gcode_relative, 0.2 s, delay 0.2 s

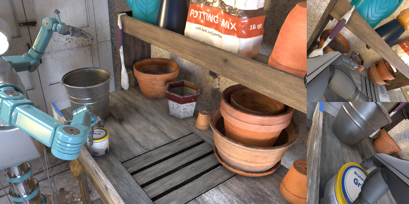R 369 -189 100, 8 0 -100, 68 73 6, 96, tips 16 -21 117, 21 109 123, 4 106 124. L 491 195 478, 3 -99 -14, -93 -7 36, 96, tips 15 12 123, 21 -106 124, 4 -106 125. Camera -5 -1281 915, 47 73 -49, 84 -55 -1

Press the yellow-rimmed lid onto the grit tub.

T1 G91 G1 X-0.3 Y-0.2 Z-4.8
